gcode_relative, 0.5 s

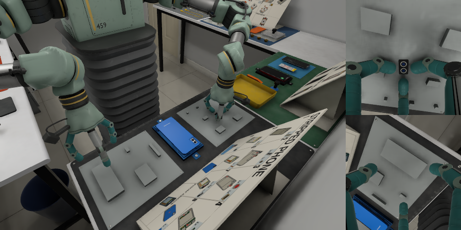R 441 -248 90, 32 -2 -95, -95 -1 -32, 98, tips 0 -57 147, 49 28 147, -49 29 147. L 490 211 2, 0 0 -100, 68 -73 0, 27, tips 0 21 133, 19 -11 132, -18 -10 133. Base. Camera 793 -271 517, -56 45 -70, 62 78 1

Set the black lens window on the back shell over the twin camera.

T1 G91 G1 X-0.1 Y0.3 Z-0.4 A0.0 B0.0 C0.0 S98.0
T2 G91 G1 X0.8 Y0.3 Z-0.4 A0.0 B0.0 C0.0 S24.6
T2 M100 (thumb) 0.0 -2.5 0.5
T2 M100 (index) -1.1 0.8 0.2
T2 M100 (middle) 1.4 0.9 0.5
